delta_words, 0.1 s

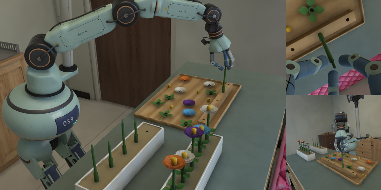R 350 532 1267, 34 94 4, 94 -34 9, 20, tips 0 -17 146, 16 9 147, -16 9 146. Base. Camera 699, -2 46 89, 100 3 0

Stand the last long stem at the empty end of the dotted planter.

R down 31 open 1t500500500i500500500m500500500 B500500500
